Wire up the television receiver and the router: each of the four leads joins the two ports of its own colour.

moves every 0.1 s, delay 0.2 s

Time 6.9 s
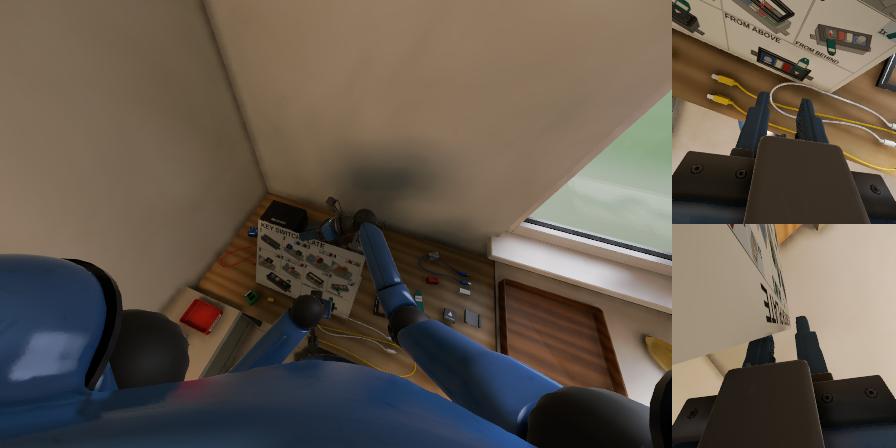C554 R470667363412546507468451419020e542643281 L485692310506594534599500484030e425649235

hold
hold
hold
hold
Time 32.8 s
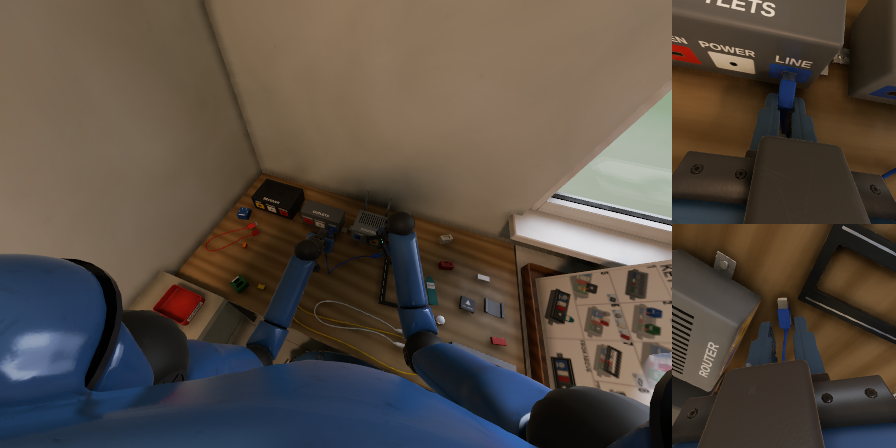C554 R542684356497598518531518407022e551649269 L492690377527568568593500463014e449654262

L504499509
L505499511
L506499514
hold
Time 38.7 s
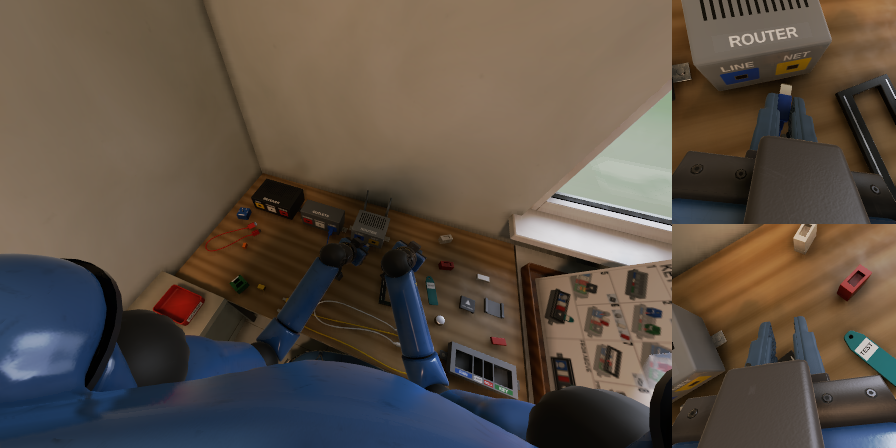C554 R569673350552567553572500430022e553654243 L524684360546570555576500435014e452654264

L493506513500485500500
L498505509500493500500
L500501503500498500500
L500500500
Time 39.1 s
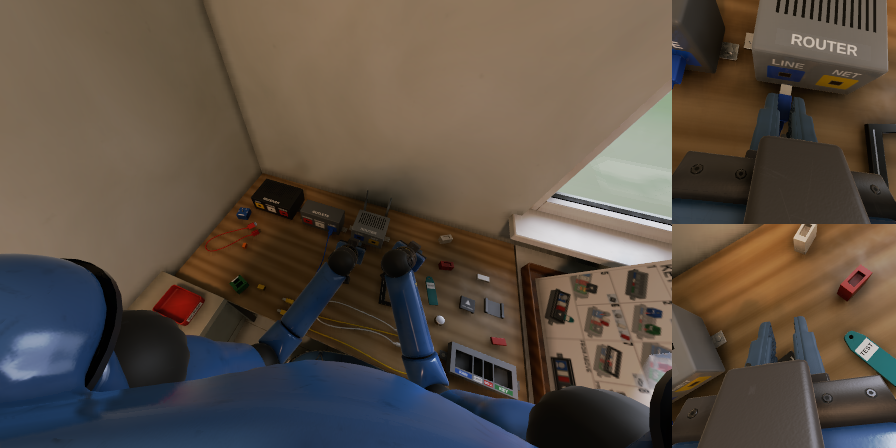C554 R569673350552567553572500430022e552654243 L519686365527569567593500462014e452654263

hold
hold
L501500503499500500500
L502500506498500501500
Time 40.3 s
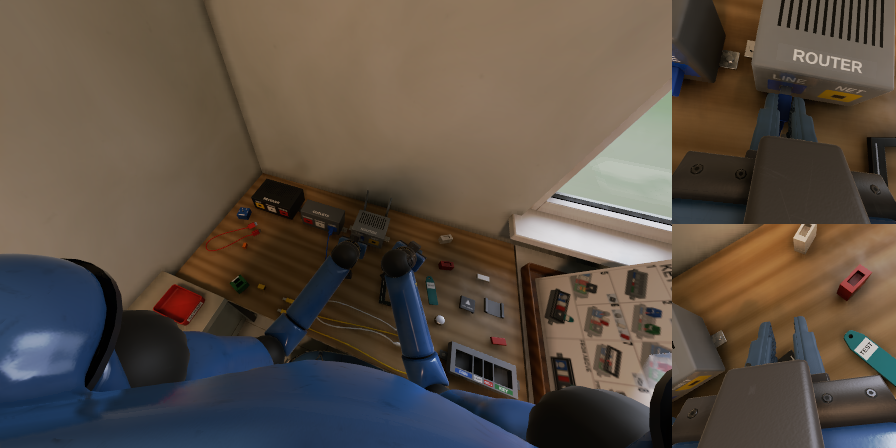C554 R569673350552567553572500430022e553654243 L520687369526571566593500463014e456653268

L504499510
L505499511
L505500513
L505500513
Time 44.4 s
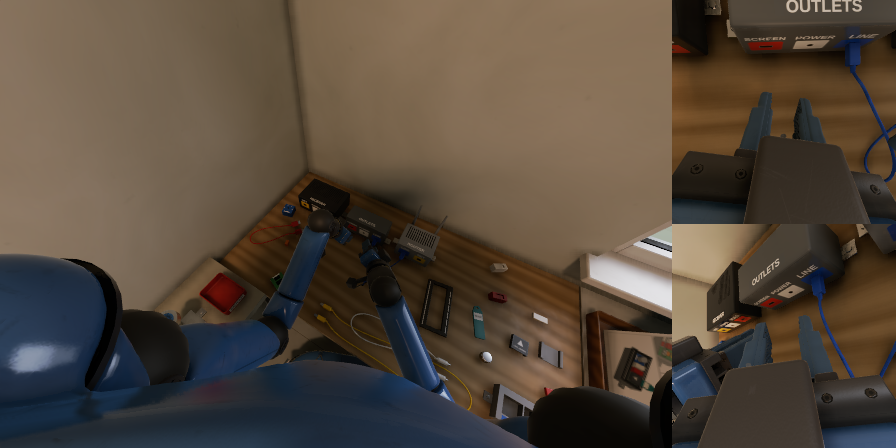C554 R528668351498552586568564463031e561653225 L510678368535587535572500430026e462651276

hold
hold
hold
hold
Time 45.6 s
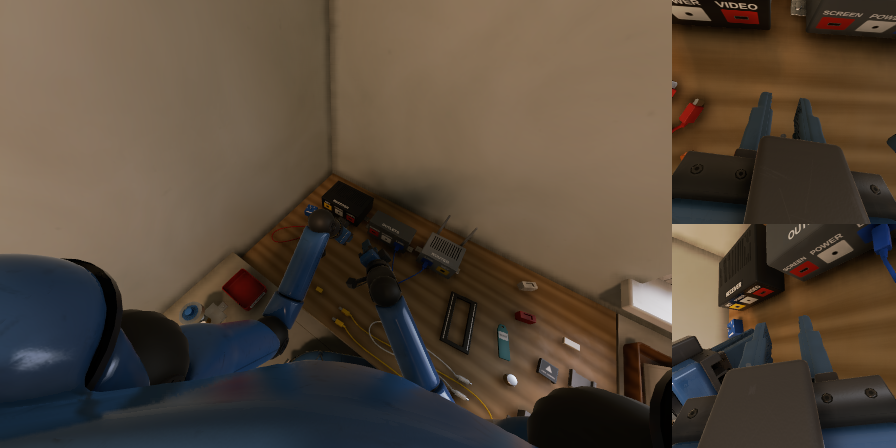C554 R528667352497551586567564463031e557653229 L509678369535587536572500430026e456651278

L472506518490514513500
L466508521487518517500
L464508522487520518500
L465507521489519518500
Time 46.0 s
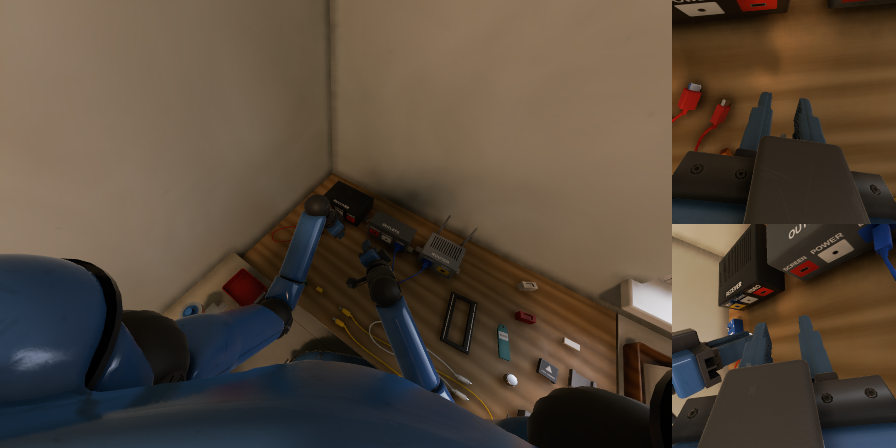C554 R528667352498551586567564463031e558653229 L500680375526595520558501419026e459647288

L471505517493515516500
L478503512496511512500
L488502506498506507500
hold
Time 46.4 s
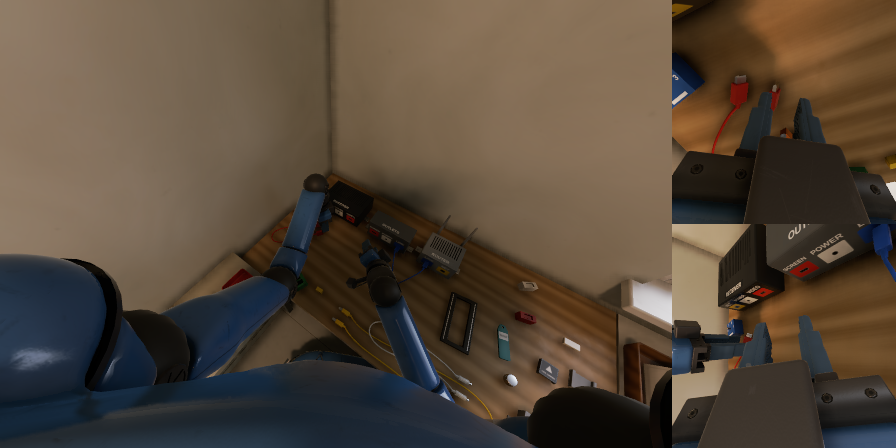C554 R528668352498551586567564463031e557653228 L486683383504600501535500406026e461638305

hold
L503507500
L504515501
L504520502
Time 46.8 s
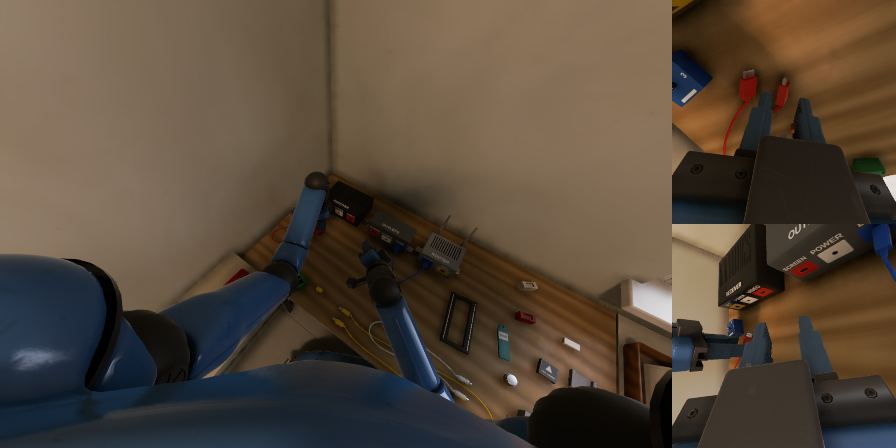C554 R528667352498551586567564463031e557653229 L484684384500600500532500405026e462636308

L503521502
L502519501
L501515500
L500508500
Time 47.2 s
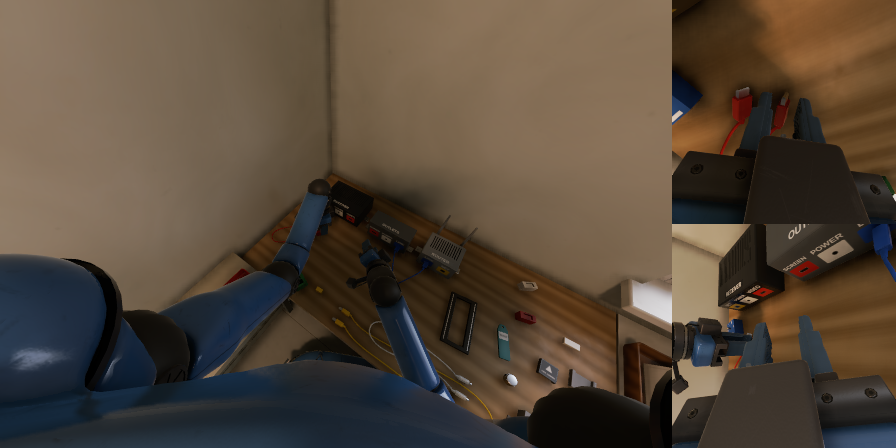C554 R528668352498551586567564463031e557653228 L486693385500600500532500405026e463636308

hold
hold
L500499500500500500474
hold
hold
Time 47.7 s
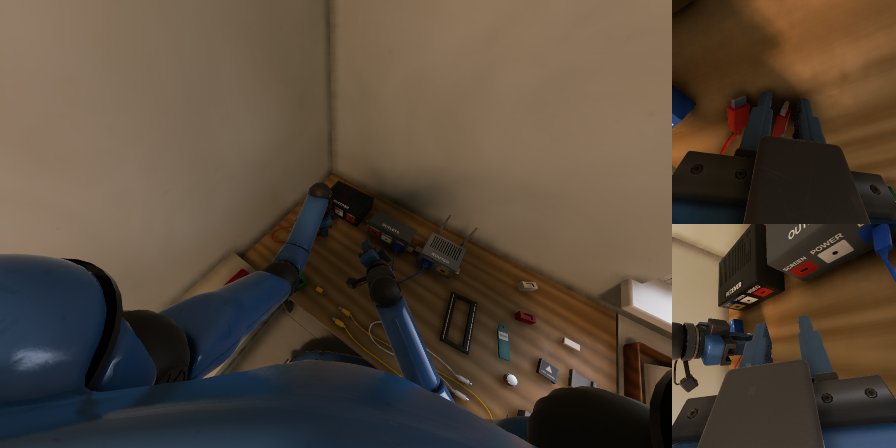C554 R528667352498551586567564463031e557653229 L486696385500600500532500405026e463636308

hold
hold
hold
hold
hold
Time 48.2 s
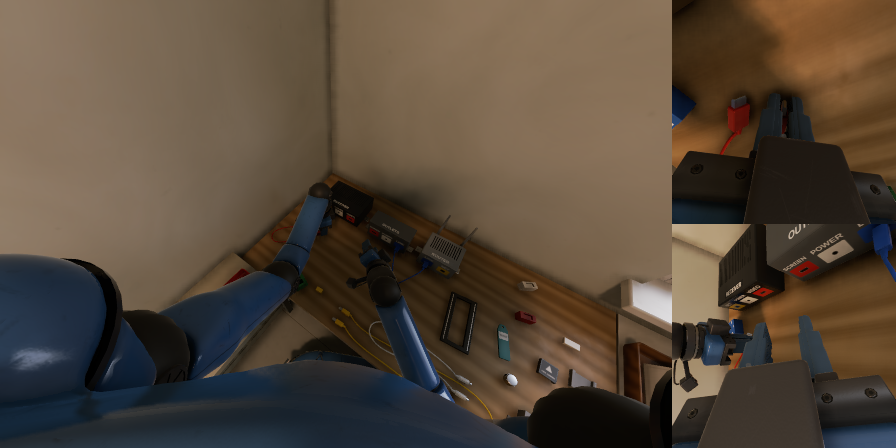C554 R528667352498551586567564463031e557653229 L486696385500600500532500405010e463636308

R495493499500493500500 L499487500501499500500
R489485499500485500500 L498473501502499499500
R484478498500479500500 L492461505506498498500
R481474498500474500500 L486453509510496497500
R480473498500473500500 L480448514516495496500
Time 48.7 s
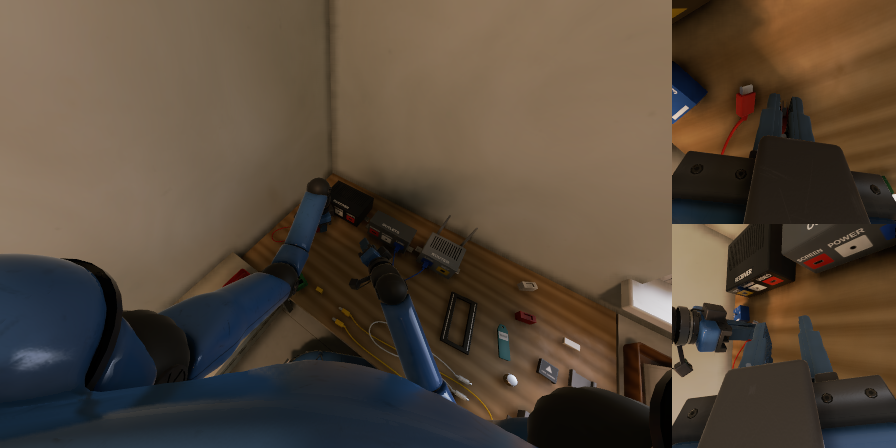C554 R524663352485552584572564474031e557653228 L485688385501600503533502406010e462636308

R480474498500475500500 L475446517520494495500
R483479498500479500500 L477443515522494493500
R488485498500484500500 L484440511523495492500
R493492498500491500500 L498439502522496490500
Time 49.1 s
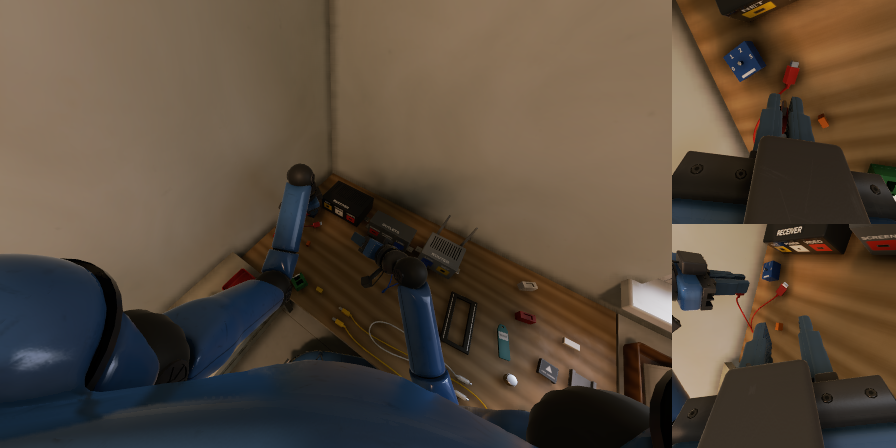C554 R516652351454552572577564503031e554654235 L476664392507596529542523412010e458640304

R498497499 L513439493520498488500
L524443485517499487500
L533449480513499486500
L539459476507494482500
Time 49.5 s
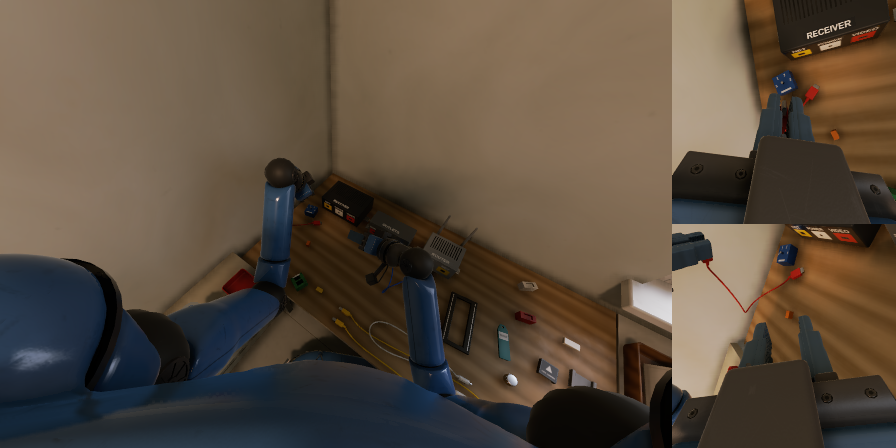C554 R514649350446552567576564512031e553654240 L477638391519580557552541425010e455643299

L540470474500487478500
L534493475489479474500
L526517478478473472500
L520531481470473472500
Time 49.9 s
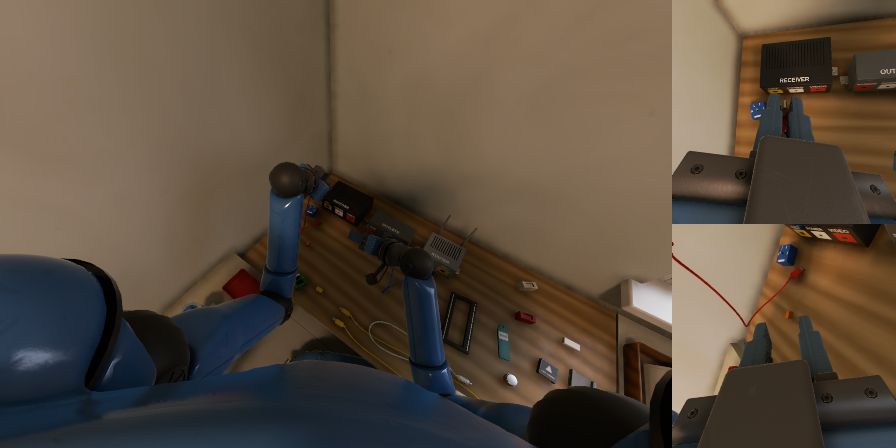C554 R514649350446552567576564512031e553654240 L493622380531568566573527437010e459645295

L518536483466475472500
L517538483464480472500
L517537482464485471500
L516533483469491471500
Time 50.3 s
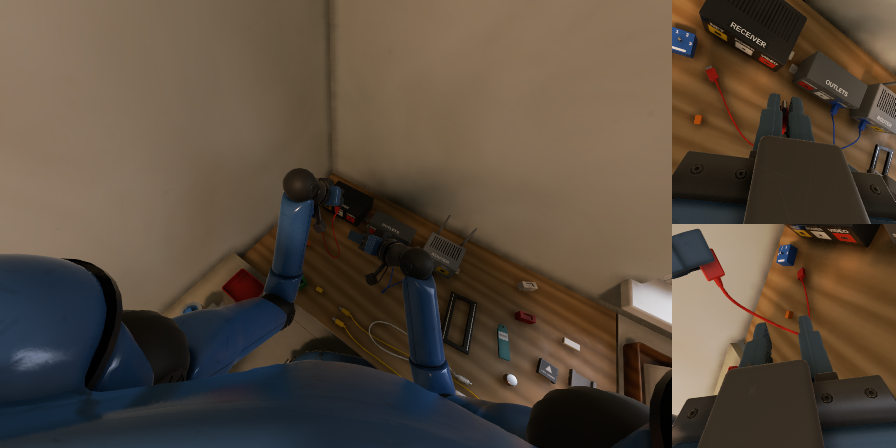C554 R514649350446552567576564511031e553654240 L502636372540580545591469473010e460645292

L514529485475496473500
L511521488483499478500
L507514492490500485500
L504507496495500492500
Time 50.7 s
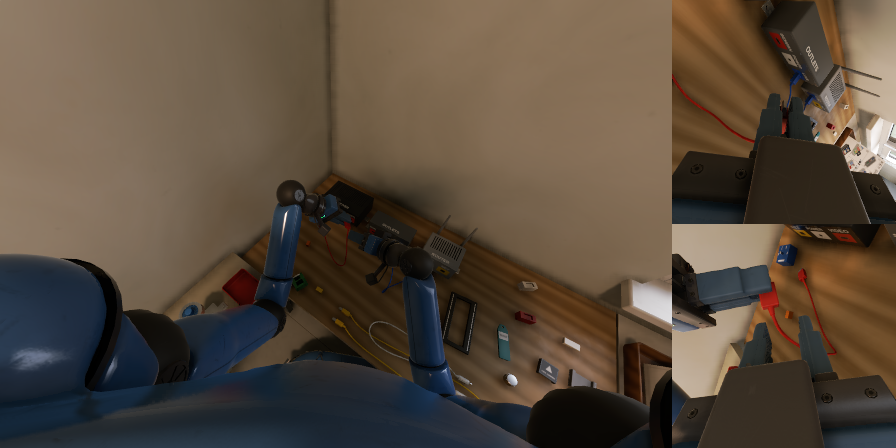C554 R514649350446552567576564511031e553654240 L509650364569571516571430505010e454648288

hold
L500500500
hold
hold
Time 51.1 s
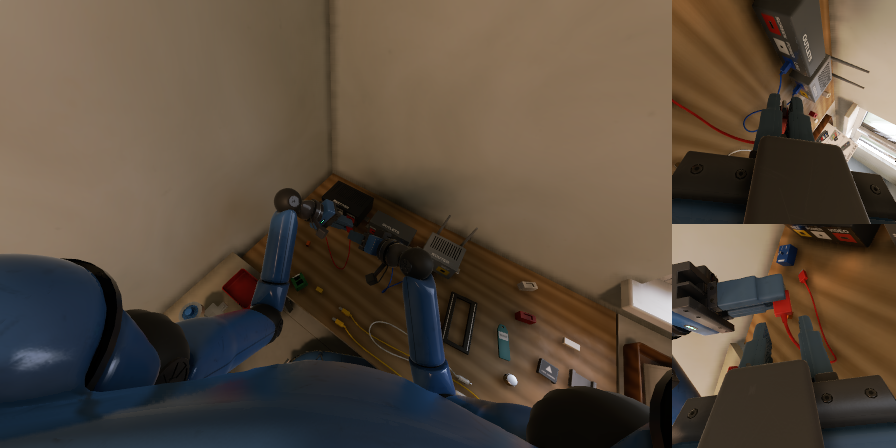C554 R514649350446552567576564511031e553654240 L511653363576564511563423510010e452649285

hold
hold
R499500500
hold
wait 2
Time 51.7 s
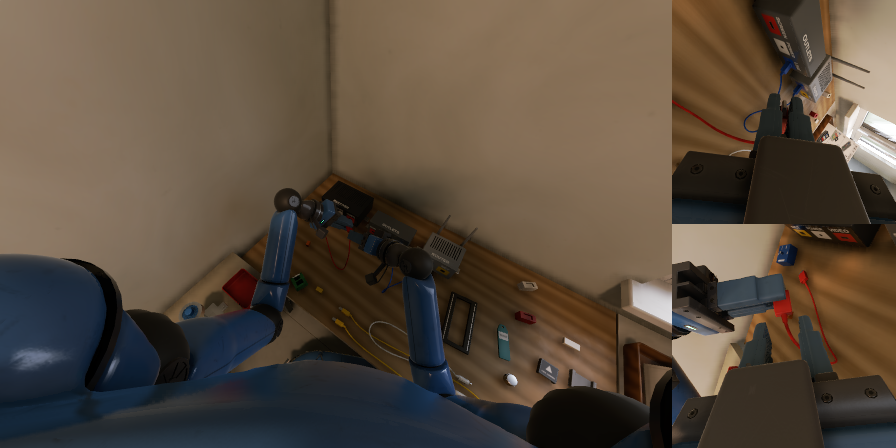C554 R513649350446552567576564511031e553654240 L511653363576564512564424510010e452649285

R497502503
R495504507
R493506509499500500500
R493507510
R493507509
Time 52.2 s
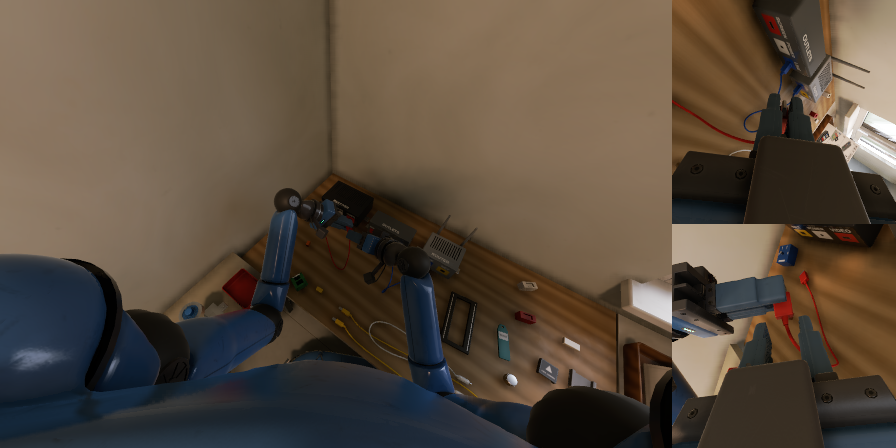C554 R512650352446552567576564512031e553654241 L511653363576564512564424510010e452649285

R494505507
R497503504
hold
hold
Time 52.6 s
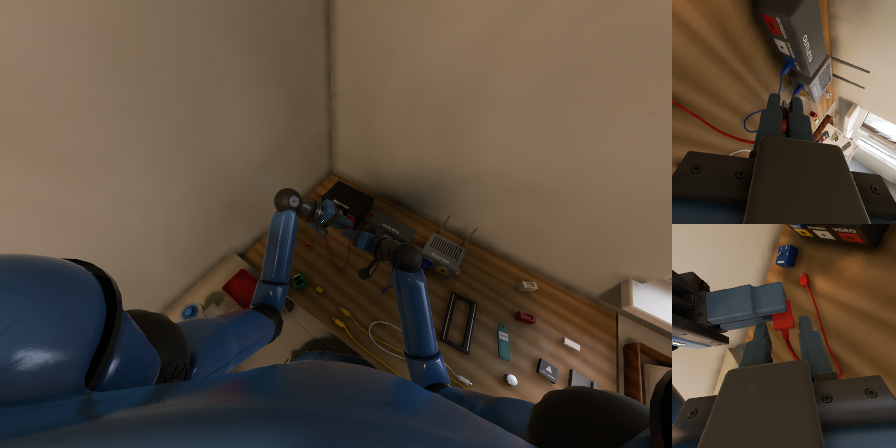C554 R509653356446552566576564511031e552654244 L511653363576564512564424510010e452649285

R500499500500500500469
hold
hold
R500500499
hold
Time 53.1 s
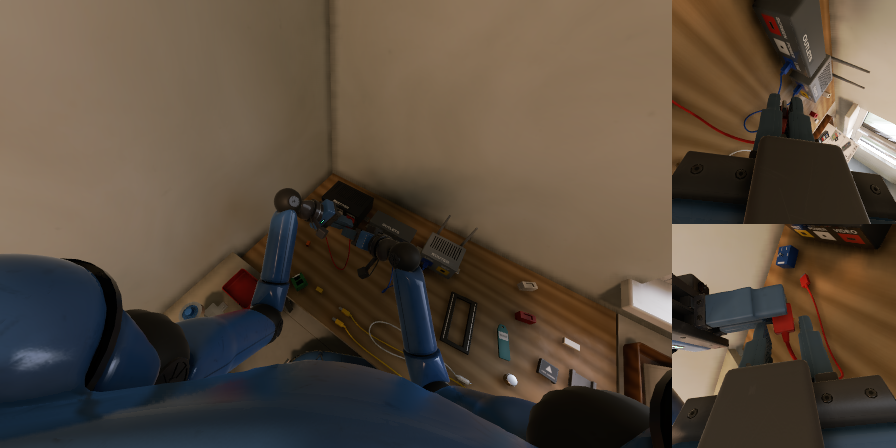C554 R509653356446552566576564511031e552654245 L511653363576564512564424510010e452649285

hold
hold
hold
L500500500500500500513
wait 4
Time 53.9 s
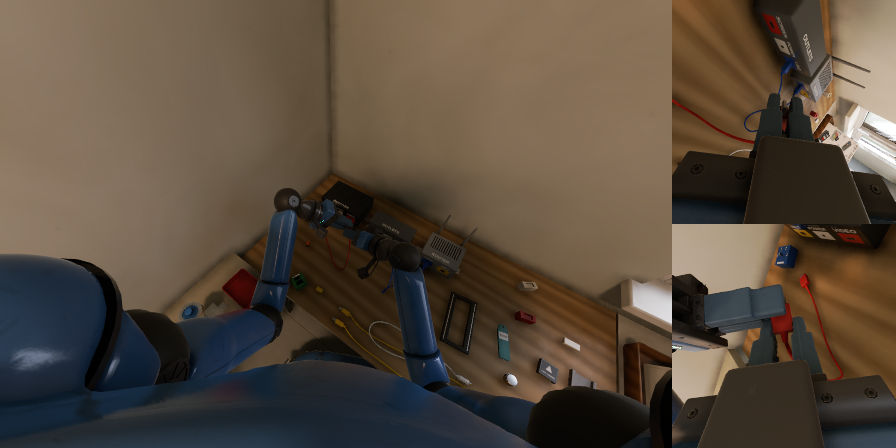C554 R509653356447552566576564511019e552654245 L510653363576565511564424510010e452649285

hold
L494495499
L484486499
L478481497
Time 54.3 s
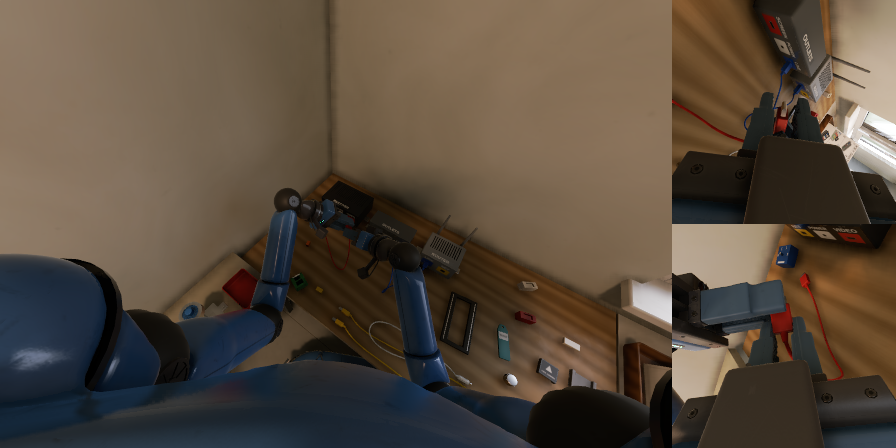C554 R509653356446552566576564511019e552654245 L510653363576565511564424510023e452649285

L480482496
R503504502500503498500 L487488496
R508512504501508493500 L495495498
R513521507501514488500
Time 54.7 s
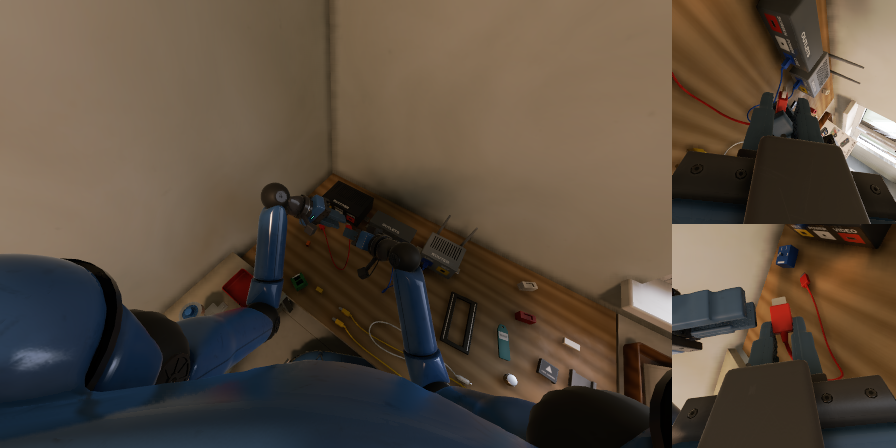C554 R509653356446552566576564511019e552654245 L503646362576564512564424510023e450649287

R516528509500518484500
R519533511498521481500
R521536512497524478500
R522538513495525477500
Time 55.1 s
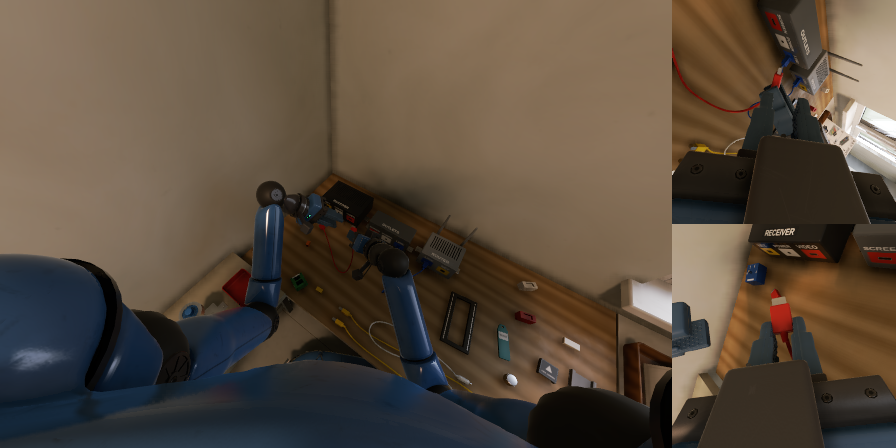C554 R514662359469559575586551496019e552654243 L501645362576565511564424510023e450649287

R523538514493525478500
R521534514493523481500
R519529513493519485500
R516522512494513490500
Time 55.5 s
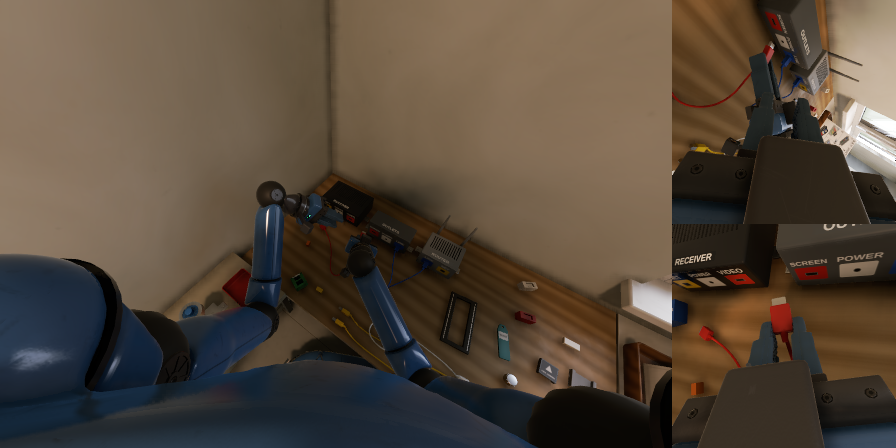C554 R524679365518567572590519460019e547653252 L501645362576565511564424510023e450649287

R513514511496507495500
R508507508498503498500
R503502503
R501500500
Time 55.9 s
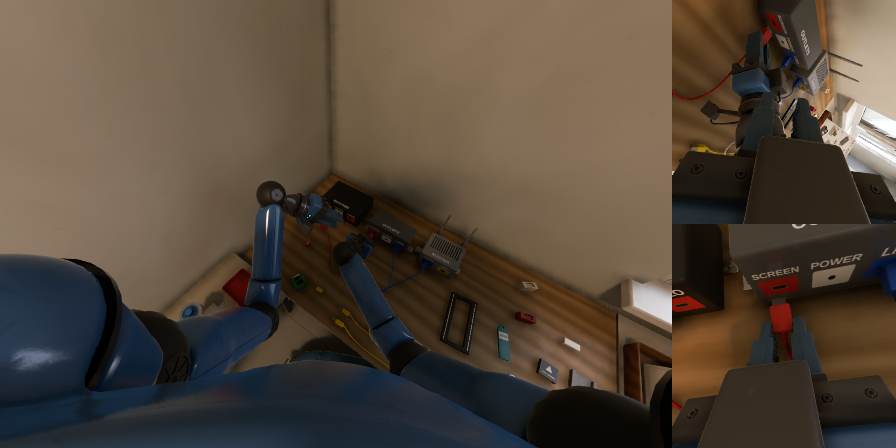C554 R531689371543567560581500441019e541650264 L501645361576565511564424510023e450649287

hold
R500500500
R500501501
R502501503501500500500
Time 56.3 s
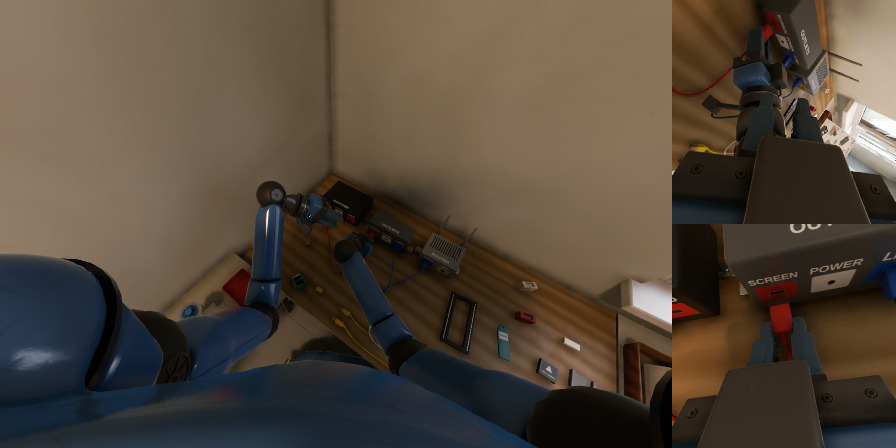C554 R532690372544568559580500440019e541649265 L501645362576565511564424510023e450649287

R503501504
R502501503
R502500502
R502499503
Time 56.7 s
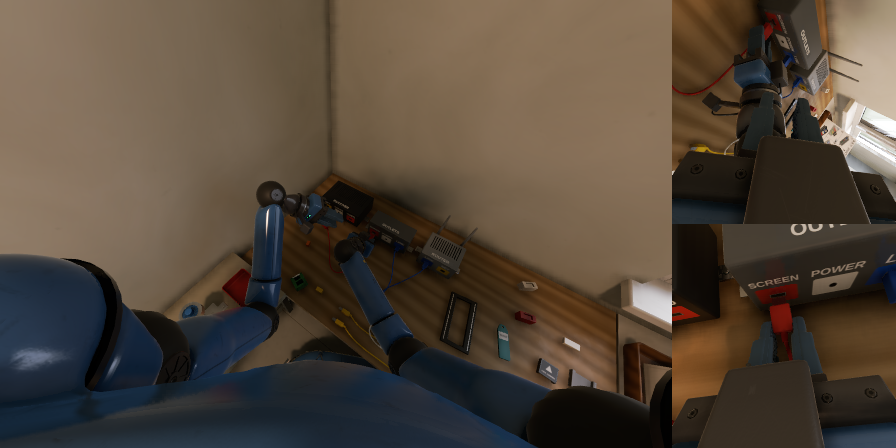C554 R533690373544567560580500440019e541649265 L501645361576565511564424510023e450649287

R503499505
R505499507
R505500507
hold
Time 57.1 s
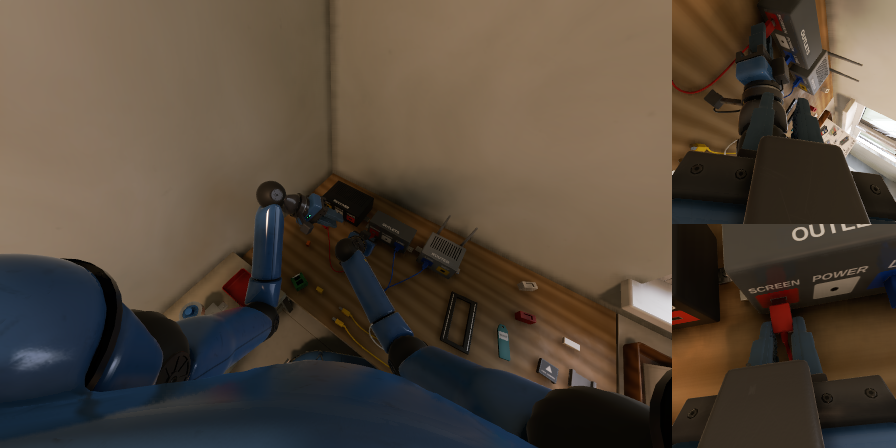C554 R533691374544567559580500440019e541649266 L501645362576564511564424510023e450649287

hold
R505500506 L501501502
R506500508500500500500
R508500510
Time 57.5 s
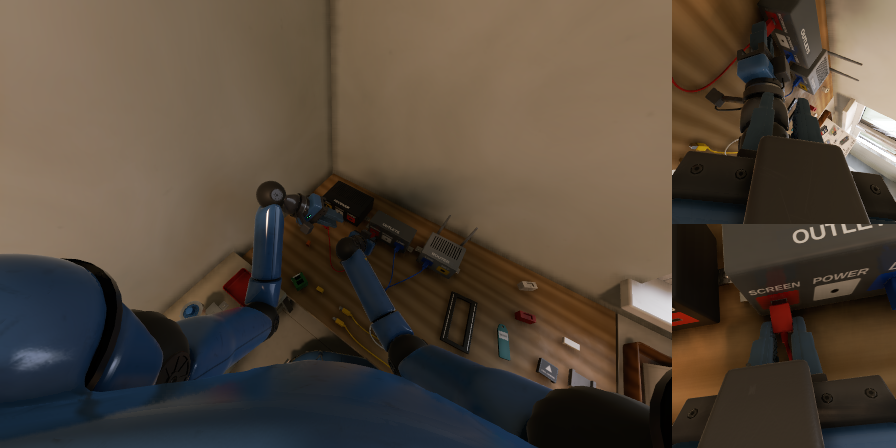C554 R534691375544568559580500440019e541649267 L501645362576564512564423510023e450649288

R509500513
R508500510
hold
hold
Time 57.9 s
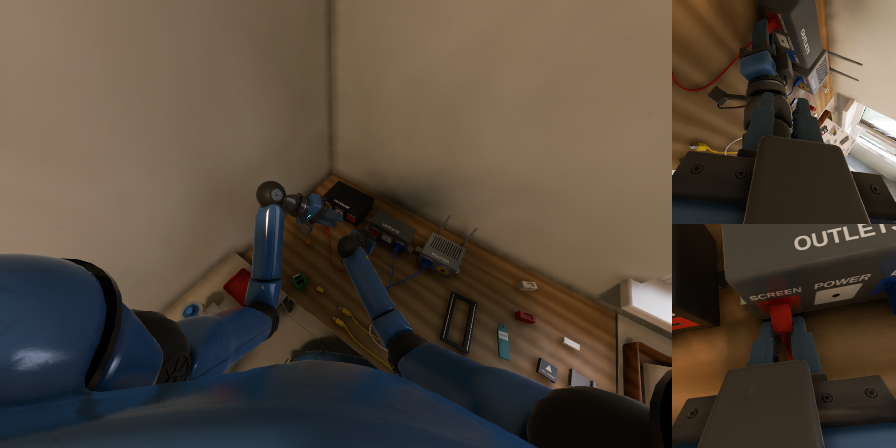C554 R535691376544568558580500440019e541648269 L501645362576564512564423510023e451649288

hold
R508500511
R509500512
hold
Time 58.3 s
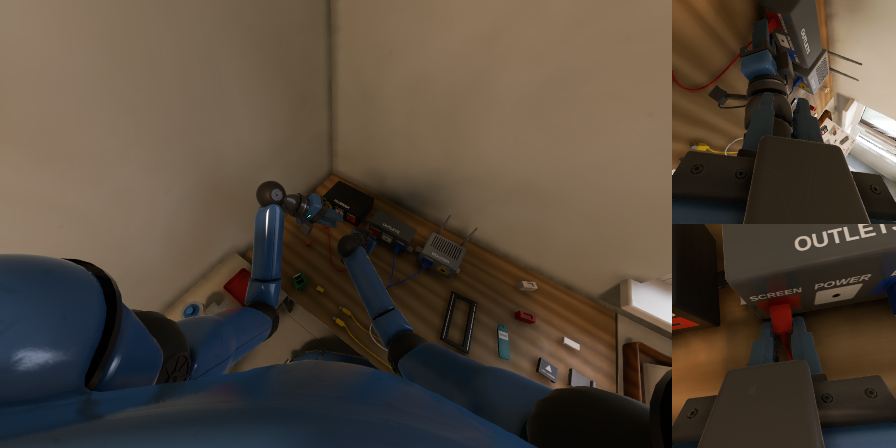C554 R535691376543569558580500440019e542648269 L501644362576564512564423510023e451649288

hold
hold
R505500507
R502500502501500499500
